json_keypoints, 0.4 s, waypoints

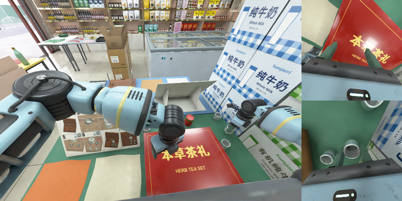R 467 -554 64, 1 1 -100, 50 -86 0, 45. L 330 -85 188, 0 0 -100, 35 -94 0, 85. Base. Head -6 42. Camera 164 -9 632, 74 -7 -67, -10 -100 0
{"right": {"points": [465.6, -554.4, 184.1, 451.0, -525.8, 64.0, 483.5, -581.8, 64.2]}, "left": {"points": [329.5, -84.8, 307.7, 347.9, -133.9, 187.7, 311.6, -35.4, 187.7]}, "base": [0.0, 0.0, 0.000], "head": [-0.099, 0.740]}

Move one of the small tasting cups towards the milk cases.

{"right": {"points": [465.5, -555.6, 179.9, 452.4, -530.0, 59.7, 481.9, -580.8, 60.1]}, "left": {"points": [329.6, -84.6, 307.7, 348.0, -133.7, 187.7, 311.7, -35.2, 187.8]}, "base": [-0.2, 0.0, 0.000]}
